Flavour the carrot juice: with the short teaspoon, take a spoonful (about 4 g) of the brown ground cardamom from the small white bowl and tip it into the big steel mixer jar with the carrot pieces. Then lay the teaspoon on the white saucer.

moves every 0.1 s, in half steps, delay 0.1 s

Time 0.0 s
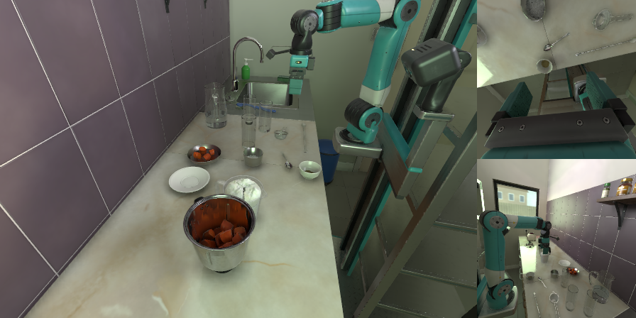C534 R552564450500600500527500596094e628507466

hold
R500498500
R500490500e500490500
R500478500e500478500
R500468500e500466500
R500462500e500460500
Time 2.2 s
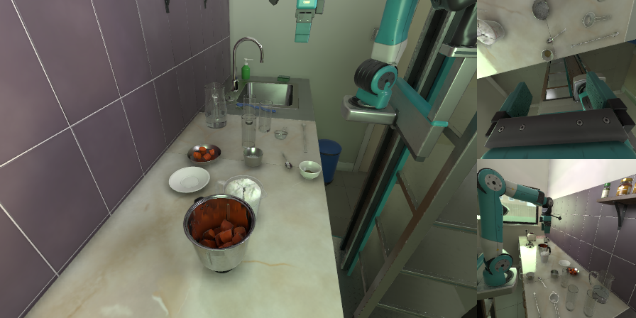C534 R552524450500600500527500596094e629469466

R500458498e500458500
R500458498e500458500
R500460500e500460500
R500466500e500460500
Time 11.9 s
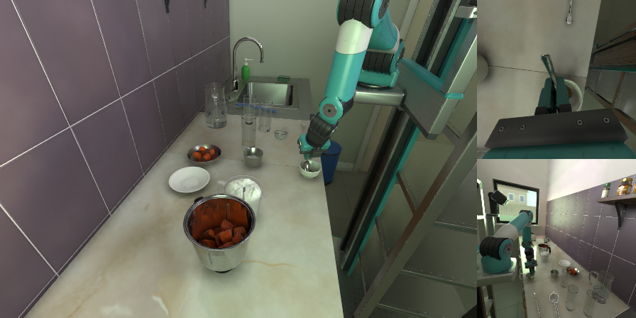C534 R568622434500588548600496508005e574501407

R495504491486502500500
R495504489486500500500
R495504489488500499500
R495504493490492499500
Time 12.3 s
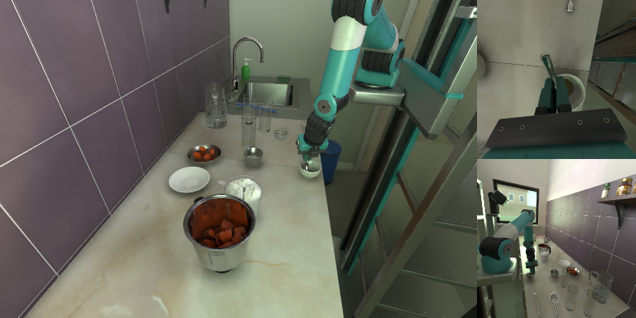C534 R567623432501592539600496506005e572500410

R494504497492484501500
R496504500492474503500
R494502499491468505500
R494502499491464505500
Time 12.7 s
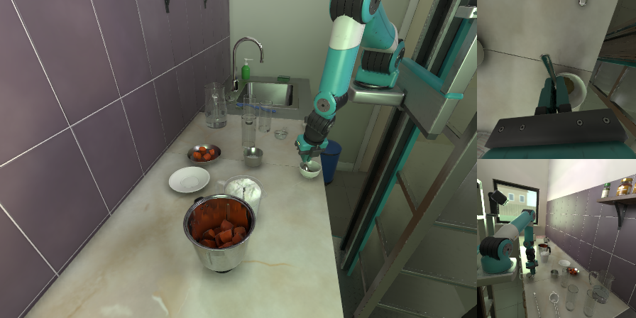C534 R565624431495595532598498521005e571500412

R494502499492464503500
R494502499492464503500
R492504497492464503500
R492504497492464501500
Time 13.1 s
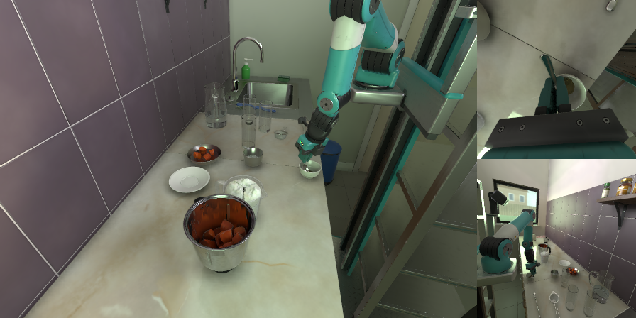C534 R564625431485596523588503547005e571499412

R492502497490464501500
R493502495490464501500
R493504495490464501500
R493504495492466501500
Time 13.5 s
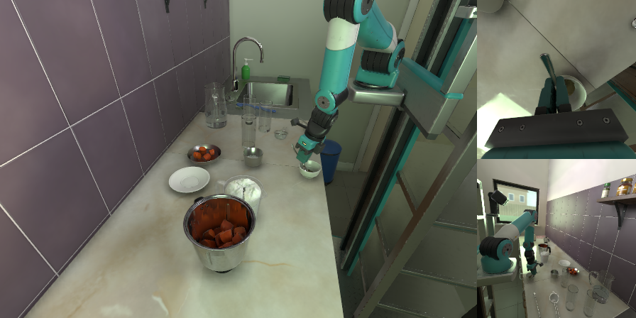C534 R562625430479597511572508569005e568500414

R493502493492466501500
R493502491490464499500
R495504493490466499500
R497504496492474497500
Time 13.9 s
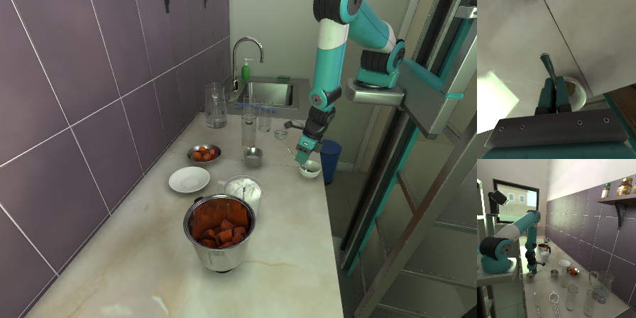C534 R561626429478598498551513585005e564500420

R502504496493482495500
R506504499493488493500
R512504501495494493500
R514502504497498496500
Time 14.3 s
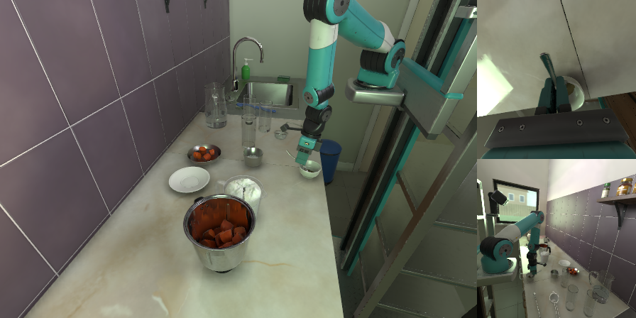C534 R561627428483598490540516590005e559501426

R515502508496500498500
R515500512496504500500
R512500514496506500500
R509500511497510494500
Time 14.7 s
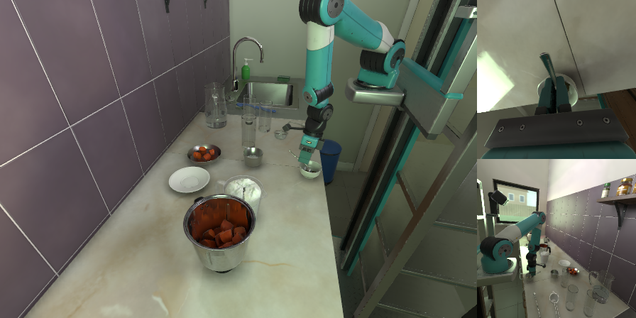C534 R564627430484598488542518589005e557502428

R505502509495514487500
R505500507496520481500
R507500507495526477500
R509500507493528477500
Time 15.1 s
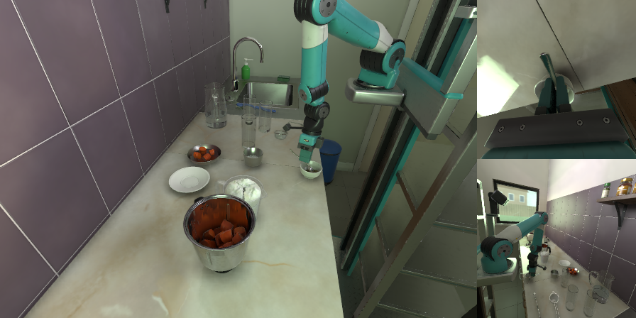C534 R566627432493599486555515582005e555502434

R507500507491526475500
R509500507489524474500
R507500507485522474500
R505500507483514472500
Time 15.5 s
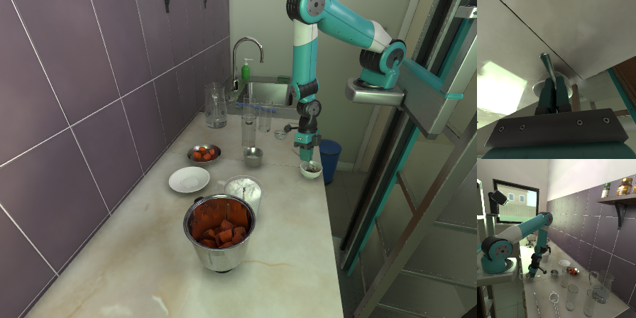C534 R568627434508597479572509569005e551502444

R502498504481506472500
R498494502481504474500
R496490502483502474500
R490488503481500476500
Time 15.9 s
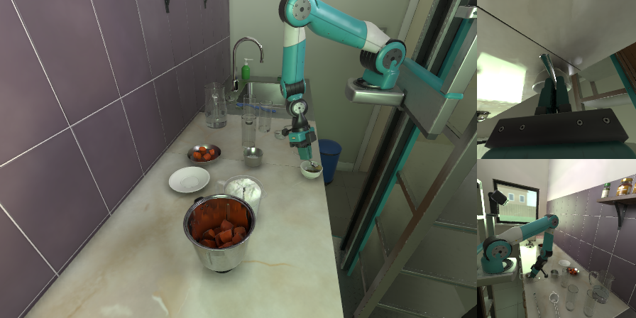C534 R568626434527590465577502564005e547505457

R485488506479500477500
R489492507482500484500
R494494503487500490500
R496496502
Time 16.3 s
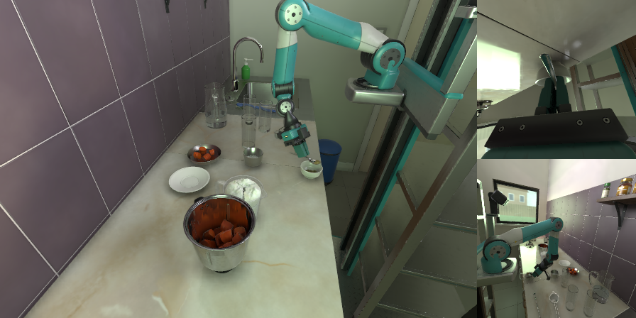C534 R566624435539579453577500564005e545508467

R498500502498500498500
R500500500
hold
hold
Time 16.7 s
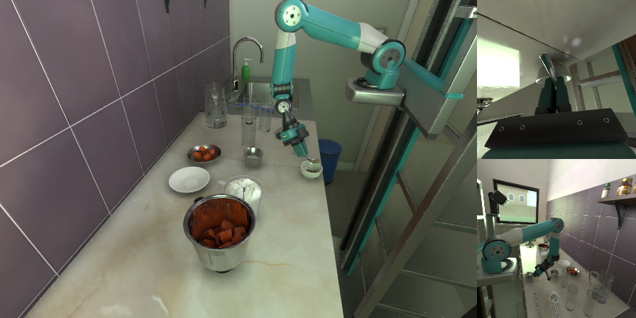C534 R565624436541578452577499564005e545509469

hold
hold
R490494487500504500500
R475486471500508502500
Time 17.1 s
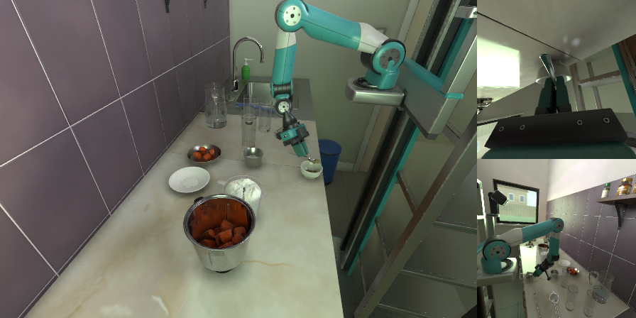C534 R565624435540578452577499563005e545509469

R459476453502510502500
R447468437504514502500
R440462426502516502500
R437458424502516502500
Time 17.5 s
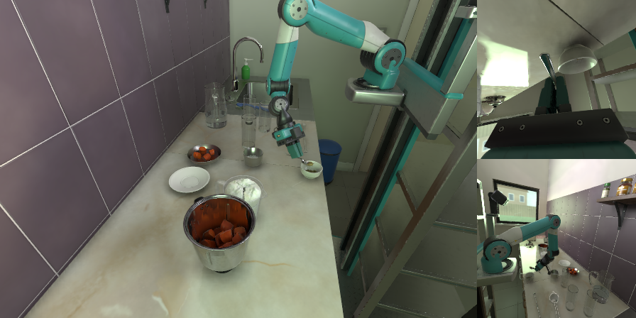C534 R555618424535579450583499556005e547505462

R436456426502516502500
R435454422502518502500
R437456424504518502500
R438456426504518502500
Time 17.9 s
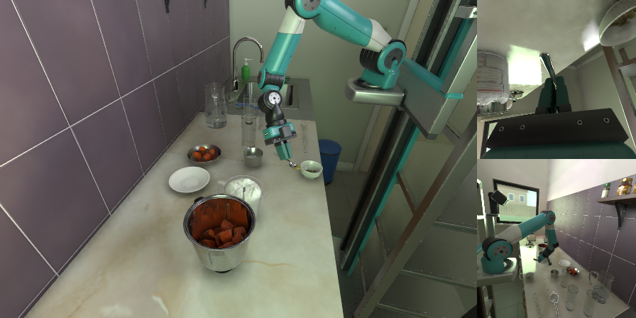C534 R541608407527581448589500545005e551499451

R437456424502518502500
R435456424502518502500
R435458422504518500500
R437462424504518500500
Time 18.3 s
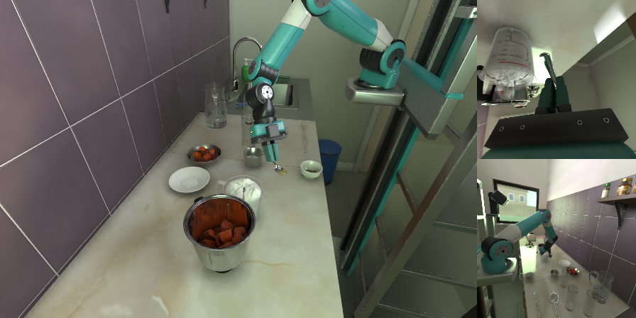C534 R527599390519582447594500533005e554497442

R435466422504520502500
R435468422504522502500
R435474420504522502500
R435480422504522502500
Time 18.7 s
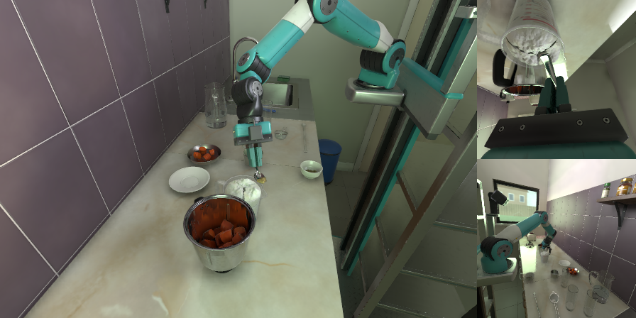C534 R513591373510585447598499518005e555501434

R442486431505522509500
R456490446508522517500
R480494469511518526500
R493496487516514532500
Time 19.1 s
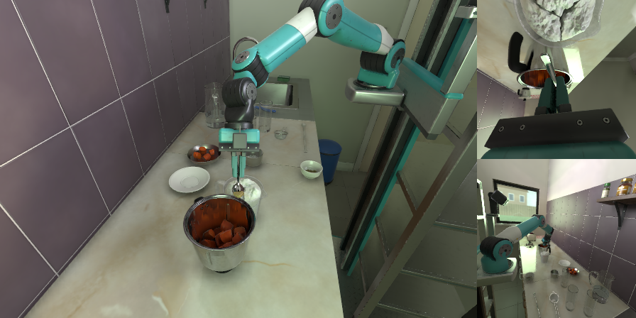C534 R502588359495587451600508502005e556508425

R502496500518510534500
R506496503520508533500
R506498503522506533500
R506498499522506533500
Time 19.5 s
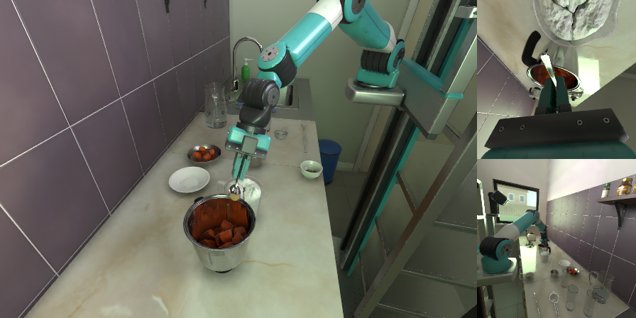C534 R502587358470588464595532498005e565499418

R504498500522506531500
R504496498522504531500
R504496498525502529500
R504498498527502529500
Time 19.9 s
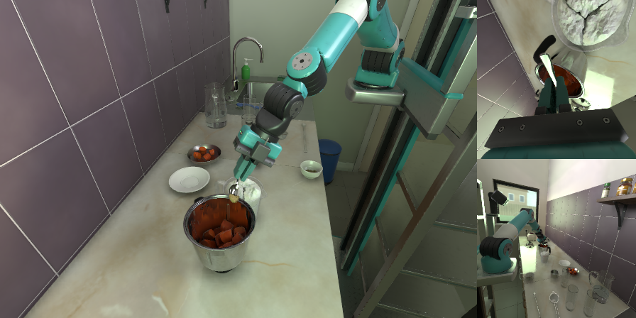C534 R503586357449583480585553501005e573498410

R504498497527502529500
R505500495527500527500
R503498494529498528500
R501498494529498526500
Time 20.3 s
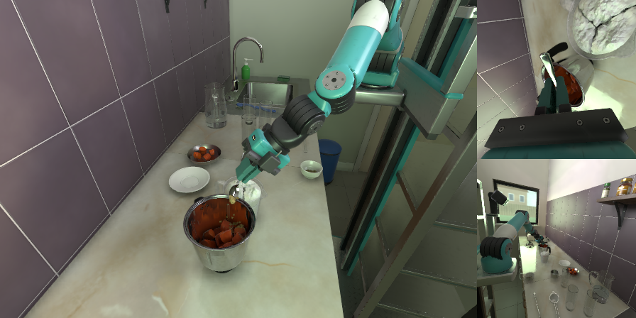C534 R504586356432573496572568514005e580502402

R501498492529498524500
R501498492529496524500
R501498492532494522500
R499498494532492520500
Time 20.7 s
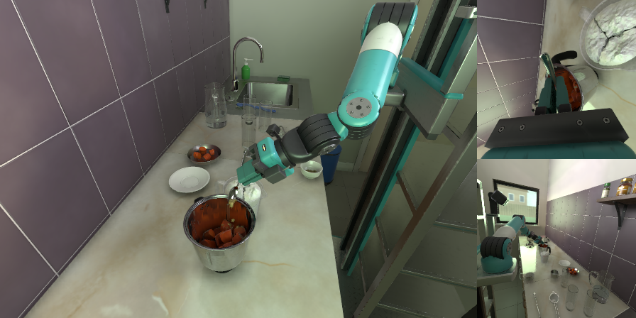C534 R504585354420559509558575531005e585512394

R499500492532492520500
R499498492532490518500
R497498490533488514500
R495498491531488514500
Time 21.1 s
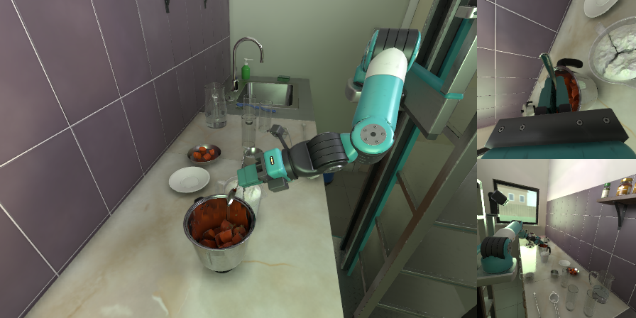C534 R504585353412544516545571554005e588523389

R495500491531488512500
R497500492531486510500
R495500491527486507500
R495500493522490505500
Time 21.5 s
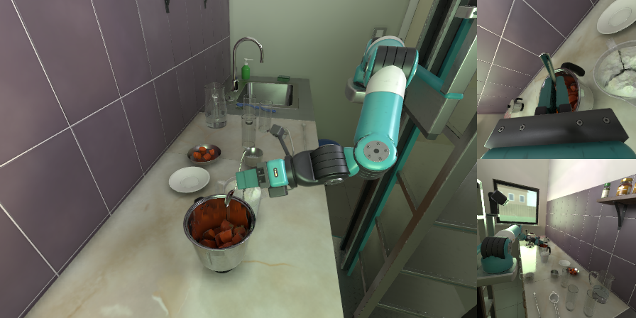C534 R503585351407533516533559574005e589532387

R496500498512494501500
hold
R500498500
R500500500500500500500
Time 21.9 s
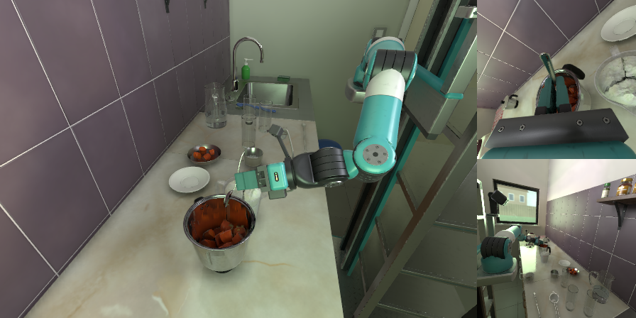C534 R502585350406531514530554579005e589534387

hold
hold
hold
R507492509498502496500
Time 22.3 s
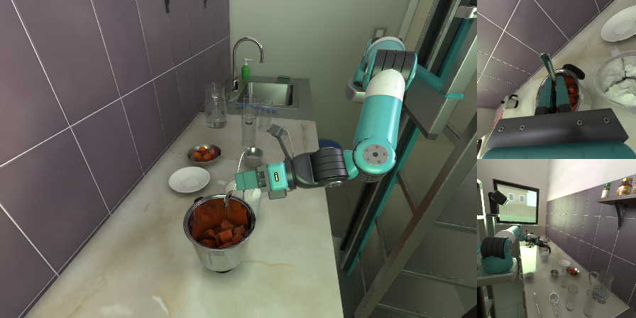C534 R502585350406531514530554579005e589534387

R518482520497502490500
R532472536494504479500
R544472552493506473500
R556482569494506469500
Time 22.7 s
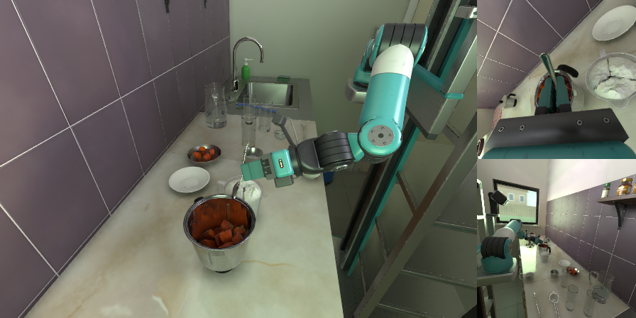C534 R506581354409539515535553577005e590521388

R563496580496506467500
R563512582498504469500
R564524584499502472500
R559530578501502474500
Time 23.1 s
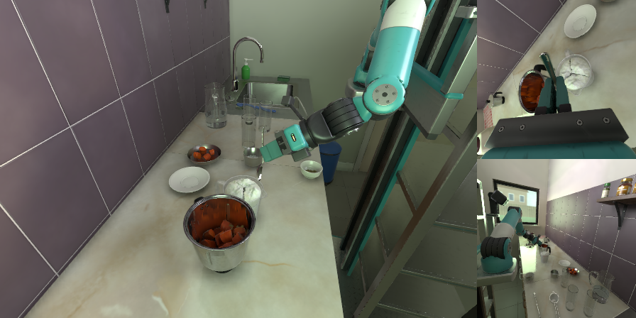C534 R520581373422560516550545574005e593497397

R540522553502502484500
R514510520
R502504502500500498500
R500502500500500498500
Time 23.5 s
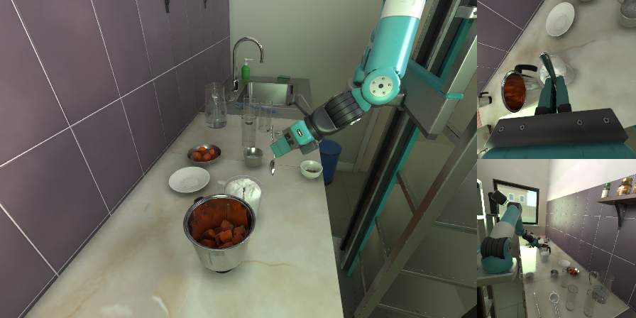C534 R527584382428567517554539574005e594490402

hold
hold
R501506512498498498500
R501516528497496496500
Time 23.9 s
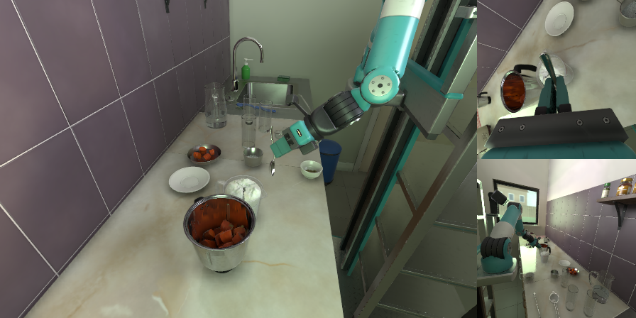C534 R527585382429568517554539574005e593490402

R502526547495494493500
R507534561495492491500
R513540574495492487500
R523544579496492483500
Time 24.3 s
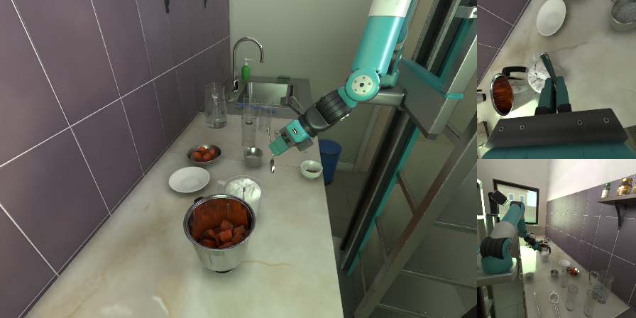C534 R528591394432573511553538576005e589488406

R537542577500494480500
R551540575507498479500
R565534566511502479500
R573530561512504481500
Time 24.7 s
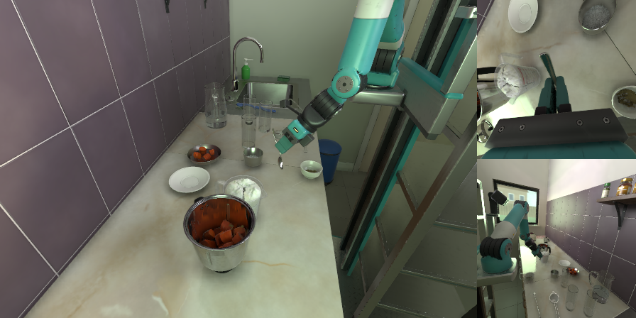C534 R538600410443582510555529578005e584486411

R580528556514504482500
R580526552516504484500
R577524550518502486500
R565520544516500488500
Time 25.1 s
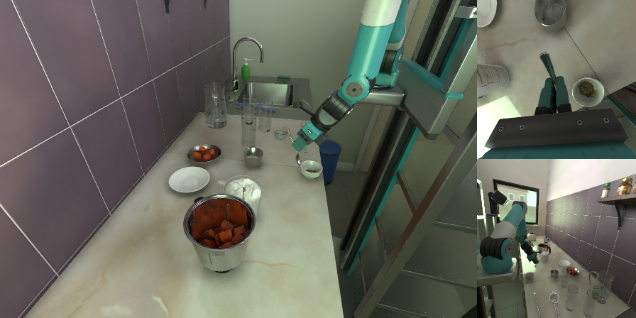C534 R555606422454586521560513579005e586487409

R548516536511500489500
R527510523507500495500
R515508512502500496500
R507504505
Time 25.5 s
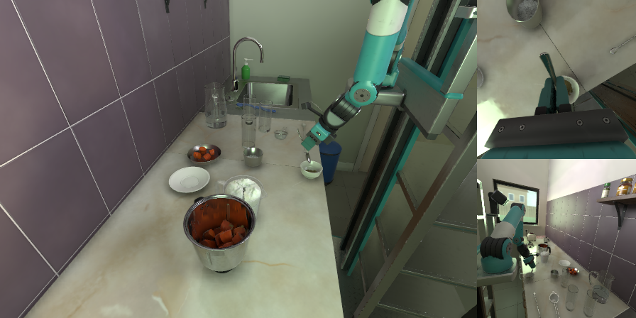C534 R564610429459587527561503579005e588490404

R502500502
R500498500502500500500
hold
R500500498500500500500
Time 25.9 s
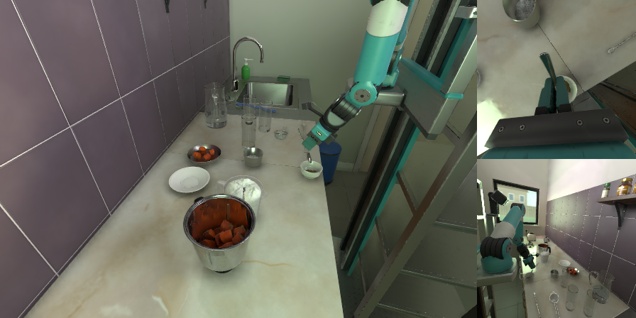C534 R565610430460587528561502579005e588491404

R498504500
R494516499
R492532499
R490544501500502500500
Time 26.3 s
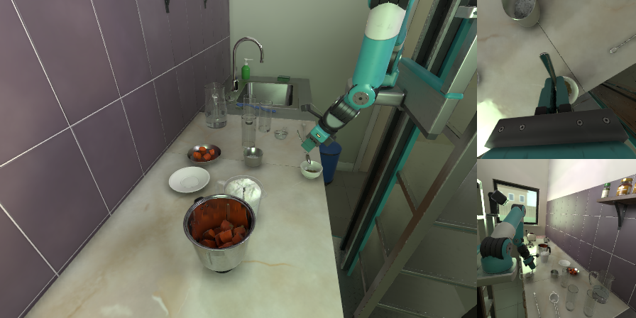C534 R564612430460587528561503579005e587492403

R486548500
R490538499
R498526500
R504514502500494500500
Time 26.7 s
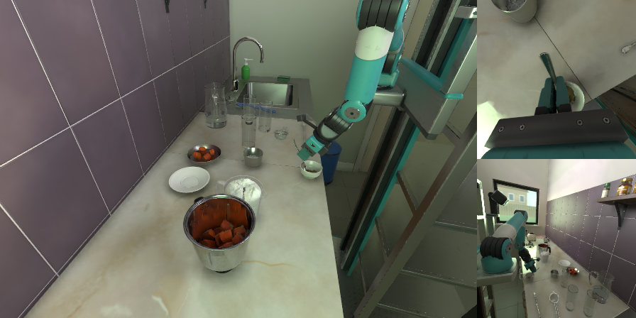C534 R562621430460587528561503579005e582502400

R507508505500488500500
R511502507500486502500
R509498507502484502500
R509500507500486498500
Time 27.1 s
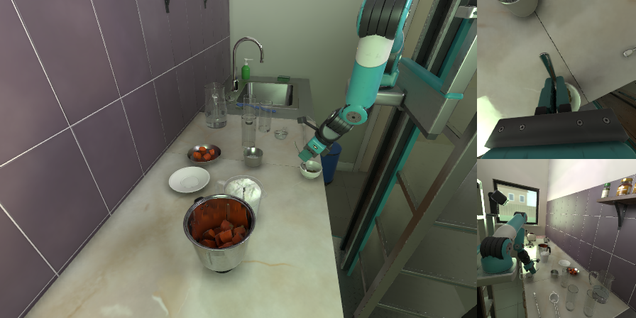C534 R563623431457587524554503584005e583506398

R509504505497492494500
R512504503495498489500
R512504499493498487500
R510506499493500487500
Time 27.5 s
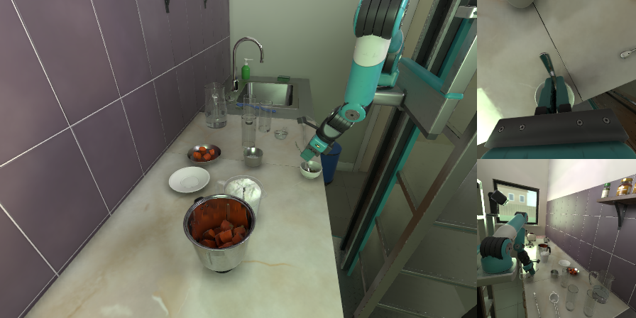C534 R566623432461590520550502587005e581506399

R510504501495502489500
R508504503497510492500
R504504502499520492500
R502502504499530492500
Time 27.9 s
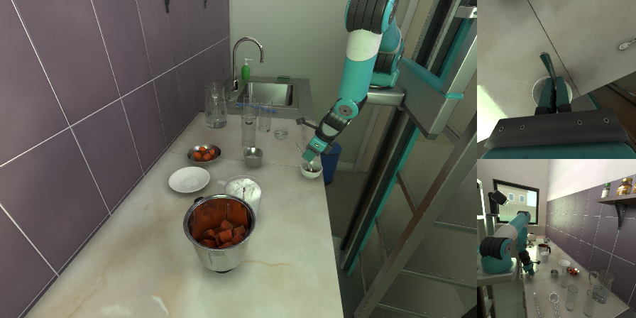C534 R568624432469593519554501584005e577504403

R503502504499534492500
R503502506499536492500
R503504506499536490500
R505504507497536490500
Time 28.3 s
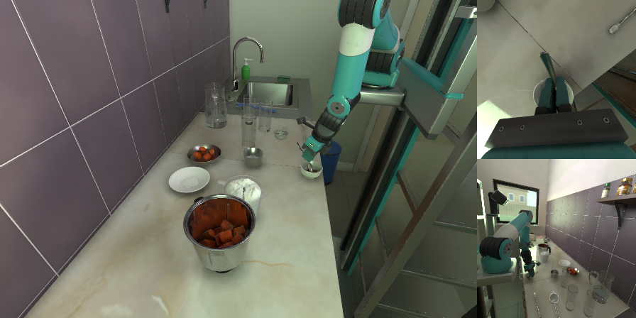C534 R568625433481595525574498567005e574501407

R505502505497536492500
R507502505497536492500
R508502503497534490500
R507502505497534490500
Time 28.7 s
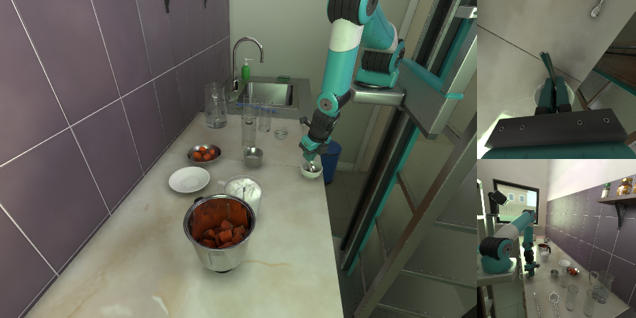C534 R570626434495596526589493545005e570500412

R507504505497536492500
R508504503495536491500
R510502503495536491500
R510502503495534491500
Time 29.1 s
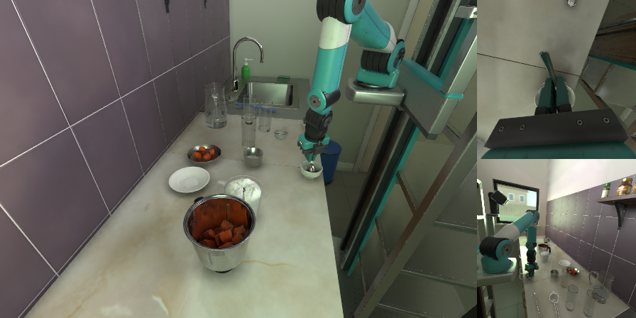C534 R571626435507597523597488523005e565500418

R510502501495532491500
R504504498495524495500
R500504496492514497500
R497504494490510497500
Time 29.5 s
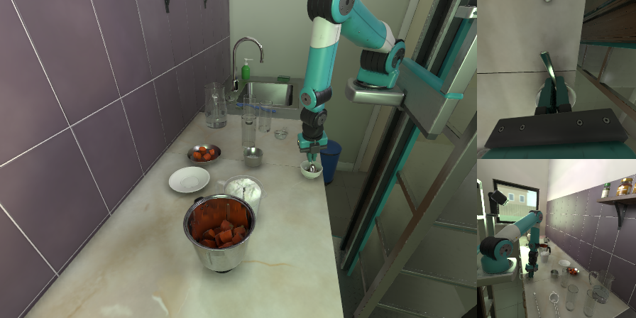C534 R573627435517597516599483499005e561500423

R493504491492506499500
R489502489496502498500
R485500490498498498500
R483500494498496498500
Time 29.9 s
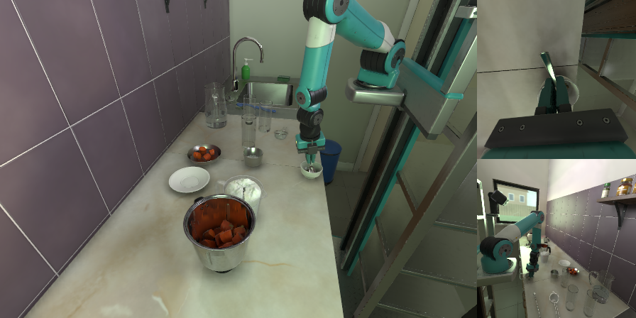C534 R571627433520597511598481497005e559501426

R485500494498494498500
R488500497494488499500
R490500497486482502500
R490500499479478504500
